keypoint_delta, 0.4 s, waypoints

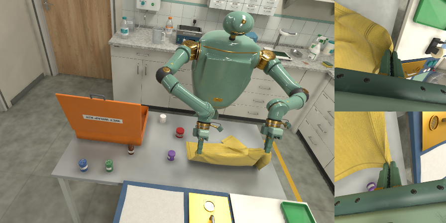R 249 793 709, -3 88 -48, -6 -48 -88, 3. L 564 718 681, -5 88 -47, -4 -47 -88, 4. Base. Camera 941, 7 62 79, 99 -11 0

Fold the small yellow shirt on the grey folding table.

R499526485500496491501500499 L499529475501498500500495491 B500500500
